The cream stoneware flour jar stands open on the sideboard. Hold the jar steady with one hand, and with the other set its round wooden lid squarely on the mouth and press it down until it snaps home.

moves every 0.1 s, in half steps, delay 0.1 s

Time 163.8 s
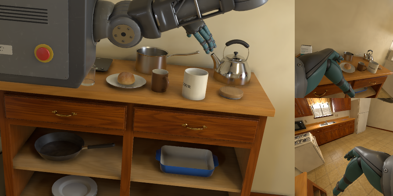C523 R552575570542579544561510422096t515488623i521606624m504606625r487607622e564522497 L428604608576563513495526404096t515512623i521394624m504394625r487393622e336629522

hold
B502500498
B507500494
B515500488
B523500481
B531501474
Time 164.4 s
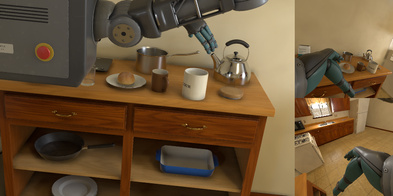C523 R554575572544579542559510420096t515488623i521606624m504606625r487607622e564522498 L432604613577563511492526404096t515512623i521394624m504394625r487393622e337629530

B538501469
B544502464
B550504459
B556506454
B561508450
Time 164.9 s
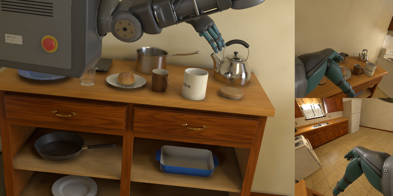C523 R564575577549579536547511412096t515488623i521606624m504606625r487607622e564522504 L448604635577563500479526406096t515512623i521394624m504394625r487393622e343629567

B565511447
B568515445
B569518443
B570521442
B570524442
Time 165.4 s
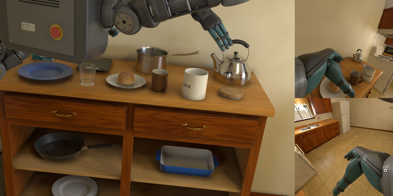C523 R574575586555579525528511405096t515488623i521606624m504606625r487607622e558522513 L472604666576563485460526412096t515512623i521394624m504394625r487393622e355629620

B568527442
B565529443
B562530445
B557531448
B552532451
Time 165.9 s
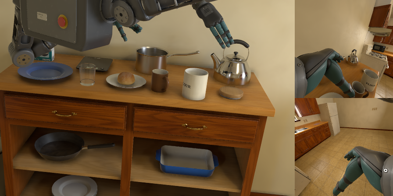C523 R578575593559579514508511401096t515488623i521606624m504606625r487607622e548522525 L495604692571563470443526422096t515512623i521394624m504394625r487393622e371629671

B546530455
B540528459
B534526464
B528523469
B522519476
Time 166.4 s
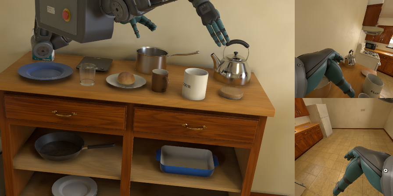C523 R577575598561579505494511401096t515488623i521606624m504606625r487607622e537522535 L509604708566563460432526431096t515512623i521394624m504394625r487393622e383629704

B516514482
B511509488
B505505494
hold
hold
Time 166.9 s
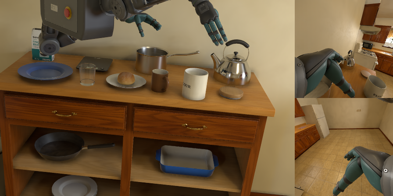C523 R576575599561579502490510401096t515488623i521606624m504606625r487607622e534522538 L512604712564563457430526434096t515512623i521394624m504394625r487393622e387629713

hold
hold
hold
hold
hold
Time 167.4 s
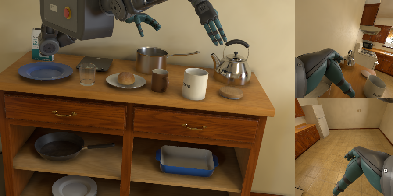C523 R576575599561579502490510401096t515488623i521606624m504606625r487607622e534522538 L512604711564563457430526434096t515512623i521394624m504394625r487393622e387629713

Ri500501500
Rt500495498i500507497m500503498r500501499
Rt500487493i500513493m500511494r500507496
Rt500481488i500523485m500518488r500514492
Rt499482487i500521484m500519486r500516490
Rt499488490i500511490m500512490r500515488
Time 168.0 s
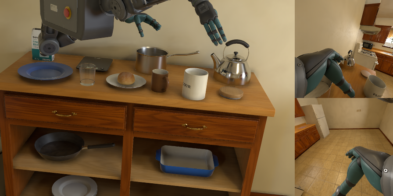C523 R576575599561579502490510401096t515469612i521626612m504624614r487620614e534522538 L512604711564563457430526434096t515512623i521394624m504394625r487393622e387629713

Rt500494494i500504495m500507494
Rr500507494
hold
Li500499500
Lt500505498i500493497m500497498r500499500
Lt500513494i500487493m500489494r500493496
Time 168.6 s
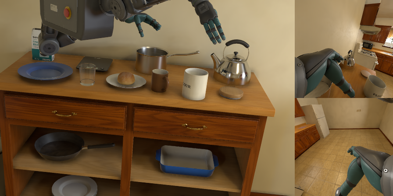C523 R576575599561579502490510401096t515464606i521630607m504630608r487631605e534522538 L512604711564563457430526434096t515512623i521394624m504394625r487393622e387629713

Lt501519489i500481488m500486491r500487492
Lt500518487i500482486m500480485r500485489
Lt498511490i500488489m500486489r500485488
Lt499505494i500493493m500491493r500490492
Lt500502497r500493494
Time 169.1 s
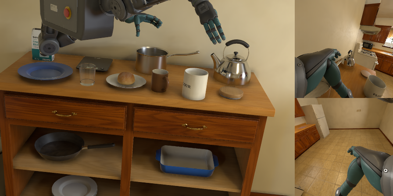C523 R576575599561579502490510401096t515464606i521630607m504630608r487631605e534522538 L512604711564563457430526434096t514535609i521372609m504371610r487374608e387629713

hold
R503504501502498499500t500505505i500494505m500495505r500494505 L506502498500502500500t500496504i500506504m500505504r500504504
R510514499505494503500e485488494 L521510495497504499500t500495504i500504503m500502501r500505505
R523528499510488503500m500495504e475486487 L541518490496508499500t500498501m500502502r500502502
R534538499515482506500t500502500i500497501m500498500 L561528486494514500500t500498502i500501501m500501501r500501501
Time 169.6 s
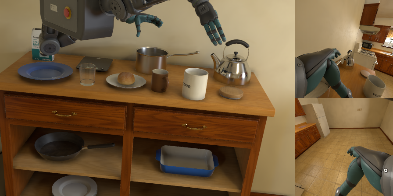C523 R578577599560580506493513401096t515468611i521625612m504626612r487626609e532520536 L515605711564563455429526435096t515532610i521374610m504373610r487374609e390629714

R539546504520478508500t500499499i500499500m500499500 L575534483492518501500t500491506i500506503m500505502
R545552508520474508500t500501500i500499501m500499501 L582538481489520504500t500499502i500502502m500503502
R548554511518472509500t500506504i500496503m500497502 L587544477487520506500t500495502i500503502m500502501
R549556519516470509500t500511506i500493504m500496502 L589546476488522508500t500505497i500498500m500499501
R549556526513468508500t500499500i500502499m500501500 L587546475487522511500t501500500i500501500
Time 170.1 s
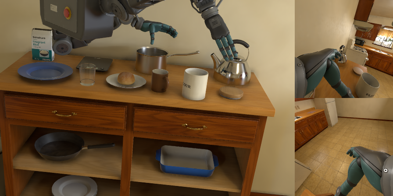C523 R589590601550581531513528405096t515472613i521621614m504623614r487625609e527521533 L535616705553560439418517446096t515527613i521378613m504376613r487374609e409628720

R549556532509466508500i500505497 L586548473487522513500t500504498i500498499
R548556536506464506500 L585550469488524515500t500502499e589464531
R546556543503464508500m500501499 L584552467490526514500e590446548
R545556550498464507500 L581554470492524513500e593446532
R543554553495466504500 L576558470493524511500e597456494
